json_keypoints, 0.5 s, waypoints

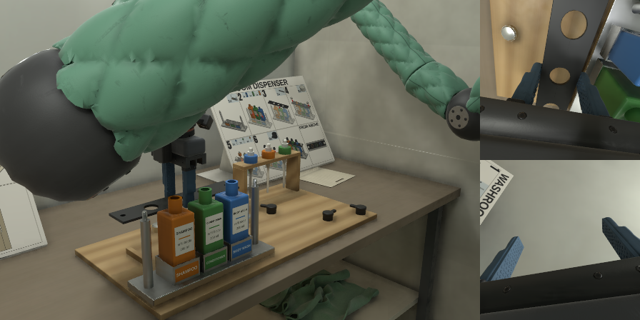R 937 -289 467, 60 76 -25, -18 44 88, 110. L 714 226 120, 1 0 -100, -100 2 -1, 49. Base. Camera 7 753 444, 69 -67 -28, -70 -72 0
{"right": {"points": [864.6, -380.1, 497.1, 948.4, -317.7, 409.3, 925.6, -261.0, 524.0]}, "left": {"points": [713.3, 226.7, 240.0, 679.8, 227.1, 119.7, 749.0, 225.7, 120.3]}, "base": [0.0, 0.0, 0.000]}

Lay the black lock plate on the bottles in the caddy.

{"right": {"points": [864.4, -379.9, 497.3, 948.2, -317.5, 409.5, 925.4, -260.8, 524.3]}, "left": {"points": [639.2, 242.1, 323.0, 609.8, 242.4, 202.9, 669.3, 241.2, 203.1]}}
